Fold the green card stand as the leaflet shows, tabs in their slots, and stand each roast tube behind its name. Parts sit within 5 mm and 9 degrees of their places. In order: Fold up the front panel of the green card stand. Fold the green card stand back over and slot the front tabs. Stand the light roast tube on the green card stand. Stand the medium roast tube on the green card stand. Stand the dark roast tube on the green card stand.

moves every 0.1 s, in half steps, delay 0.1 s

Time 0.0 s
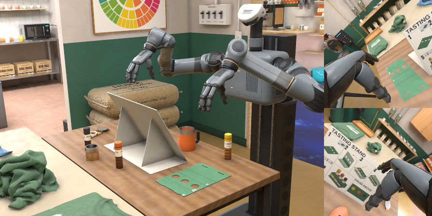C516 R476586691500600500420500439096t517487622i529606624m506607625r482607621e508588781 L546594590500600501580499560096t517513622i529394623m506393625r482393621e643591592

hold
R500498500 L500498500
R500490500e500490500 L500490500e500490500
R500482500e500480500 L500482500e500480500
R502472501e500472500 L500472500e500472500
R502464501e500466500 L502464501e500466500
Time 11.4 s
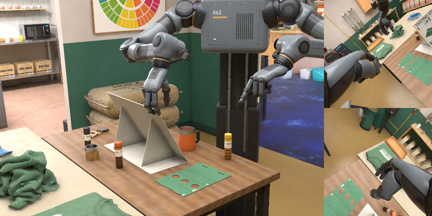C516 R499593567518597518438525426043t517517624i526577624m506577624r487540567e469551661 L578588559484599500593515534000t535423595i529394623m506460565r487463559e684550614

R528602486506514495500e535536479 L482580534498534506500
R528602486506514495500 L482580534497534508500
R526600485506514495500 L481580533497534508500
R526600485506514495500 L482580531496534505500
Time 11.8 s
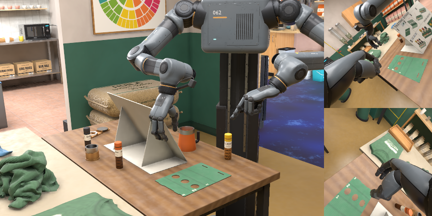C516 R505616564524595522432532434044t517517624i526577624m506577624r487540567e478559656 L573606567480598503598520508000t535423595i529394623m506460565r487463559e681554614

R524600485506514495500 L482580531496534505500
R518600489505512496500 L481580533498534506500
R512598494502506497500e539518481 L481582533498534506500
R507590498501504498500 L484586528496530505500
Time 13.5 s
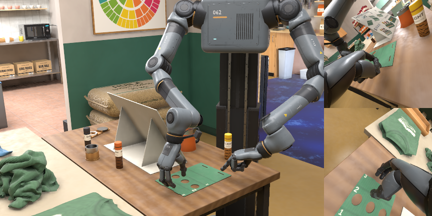C516 R510653561529593524427538442044t517517624i526577624m506577624r487540567e495567648 L567660578475597508592526471000t535423595i529394623m506460565r487463559e655572614

R506524495499498502500 L510530500
R506528495 L507536500500498500500
R505528496 L504534498
R501522498 L501528498
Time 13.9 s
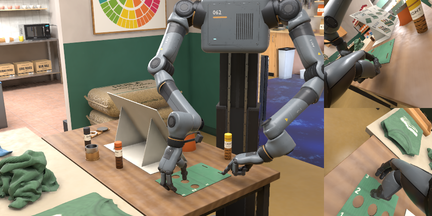C516 R511658560529593524428537442044t517517624i526577624m506577624r487540567e500568646 L568666578475597508592526472000t535423595i529394623m506460565r487463559e651574615

R500514500 L500520500
R499510502 L500518500i500497497
R500510503 L502520501i500497497
L499518502
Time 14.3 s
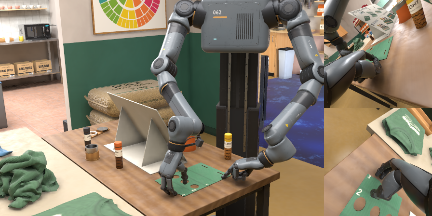C516 R511660560528593523428536441043t517517624i526576624m506577624r487540567e501568645 L569670578474596508592527472000t535423594i530388621m506460565r487463559e648575615

R500510503501500498500
Ri500502501 Li500501500
R502508504 L499508502i500502500
Ri500504501 Li500503501
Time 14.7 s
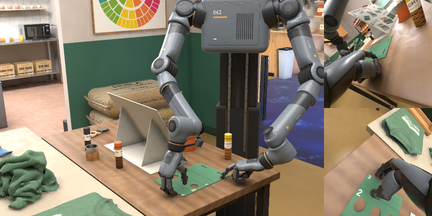C516 R511661560528593522428536441042t517517624i526575624m506576624r487540567e501568645 L569671578474596508592528472000t535423594i530386618m506460565r487463559e647575615

Li500504502
R504508505 L500510500i499505502
R505504506i500505501 L500520500i499505503
R506502509 L498530499i499506503
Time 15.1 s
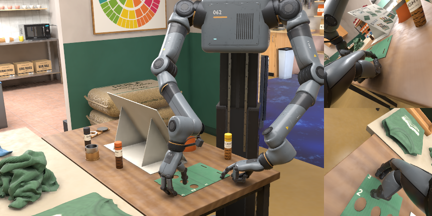C516 R512660560528593522428536441044t517517624i526577625m506577624r487540567e501568646 L568671578473596508592528472000t535423594i530384617m506460565r487463559e646575615

R507502510 L496530499
R507504508 L496524499i499510505
R505506504 L494522498t500500501i499512506
R506506505i500498500m500496500 L494522498i499513506
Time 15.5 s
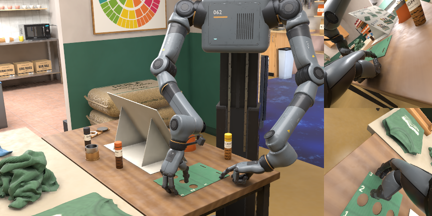C516 R513660562528593522428536441047t517517624i527580625m506580625r487540567e500569647 L568672578471595509591530472000t535422593i531381616m506460565r487463559e644575614

R505506506 L492522497i498514507
Ri500497500m500494500 L491522496i498515507
R504508505i500497499m500492499 Lt500501501i498516507
Rm500491499
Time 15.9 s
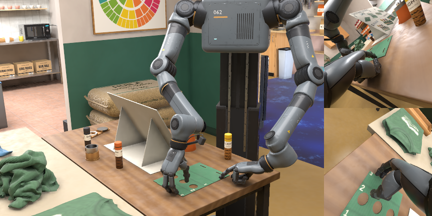C516 R513659562528594522428535441047t517517624i526579625m506582625r487540567e500569648 L568672577470595510590531471000t535422594i530383617m506460565r487463559e642575614

Ri500497499m500490498 Li498517507
Ri500497500m500489498 Li498518507
R505508504502498497500i500496500m500489498 L497524498i498519507
R506504502m500488498 L497526498495494486500i498522507
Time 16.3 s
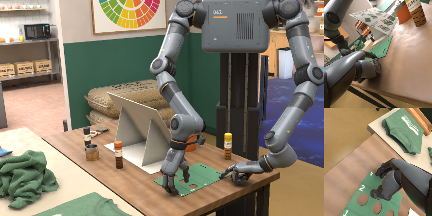C516 R513659562528594522428535441047t517517624i526578625m506581625r487540567e500569648 L567672577470595510590532471000t535423595i530384618m506460565r487463559e642575614

R504498501m500487498 L498526496i498521507
R504496501504502495500 Li498522507
R504494501505502494500i500496499m500487497 Li498523507
R507490500506500492500m500487497 Li498524507
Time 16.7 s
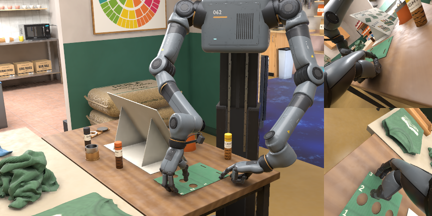C516 R512658562529593523428537441045t517517624i526577625m506580625r487540567e499568648 L567672578469595510590532471000t535423595i530386619m506460565r487463559e643576614

R507488500507498490500m500486497e488492496 Li497524507
R508484503510500490500m500486497 Li497525507
R510480503511500488500
R512478504510500487500i500498500m500486496
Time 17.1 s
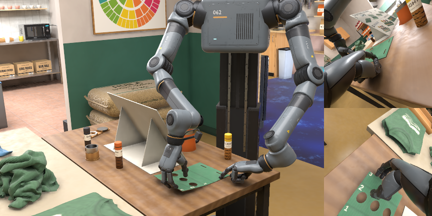C516 R512654562533591527430542443044t517517624i526576624m506579625r487540567e496567647 L567671578469595510590533471000t535423595i530388620m506460565r487463559e643576614

R514478505508500489500m500485496
R517478508509500492500
R520480510i500499501 Li497525506
R520486510i500500501m500485497
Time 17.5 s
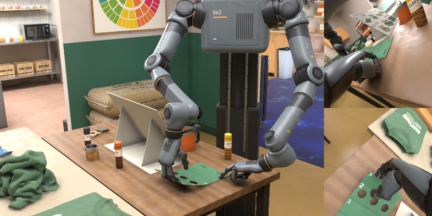C516 R513647563537588530432548444043t517517624i526575624m506578624r487540567e494565647 L567671578469594510590533471000t535423595i530388620m506460565r487463559e643576614

R520490510
R512488507i500501500m500499500 Li497526506
R506486502501500498500m500510503
R505490504m500511503
